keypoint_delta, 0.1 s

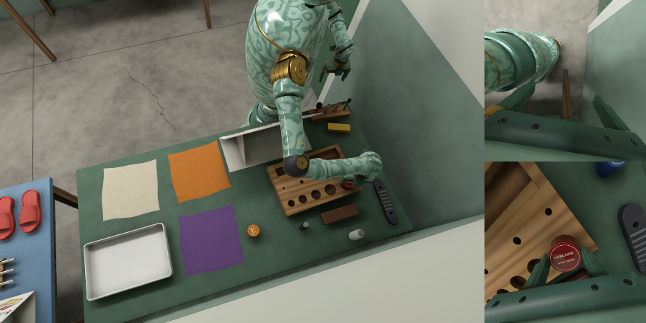R 463 1124 379, 0 100 1, 99 0 -12, 57. L 471 1153 965, 0 100 0, 100 0 5, 110. Base. Camera 2000, 0 92 39, 100 0 0

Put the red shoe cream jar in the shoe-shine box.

R500506500508499500492499502 L500500500 B500500500
